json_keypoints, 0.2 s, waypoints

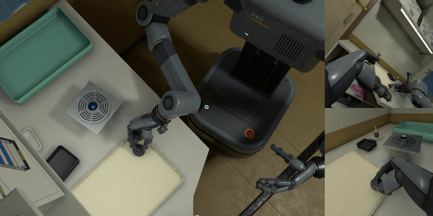R 561 -183 29, 57 28 -77, 22 -96 -19, 3, tips 16 32 124, 24 58 125, 6 44 74, -13 41 66. L 414 181 143, 16 -98 -7, -98 -15 -16, 96, tips 17 13 122, 29 -106 124, 6 -107 125, -18 -107 121. Camera 745 34 1362, -24 -16 -96, -55 83 0
{"right": {"points": [493.1, -217.1, 121.8, 558.9, -172.2, 31.4, 563.8, -193.8, 27.1], "thumb": [16.1, 31.6, 123.7], "index": [24.4, 57.6, 125.0], "middle": [5.6, 43.7, 74.2], "ring": [-13.2, 40.7, 66.0]}, "left": {"points": [394.3, 299.4, 151.4, 357.2, 172.6, 134.2, 470.4, 190.0, 152.7], "thumb": [16.8, 12.6, 122.0], "index": [29.1, -105.9, 123.5], "middle": [5.6, -106.9, 124.6], "ring": [-18.0, -107.0, 121.0]}}

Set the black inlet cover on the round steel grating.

{"right": {"points": [493.1, -217.0, 122.0, 559.3, -173.4, 31.4, 563.6, -192.7, 27.5], "thumb": [18.1, 45.4, 119.1], "index": [23.4, 43.9, 119.8], "middle": [5.6, 43.6, 71.7], "ring": [-13.2, 40.7, 63.2]}}
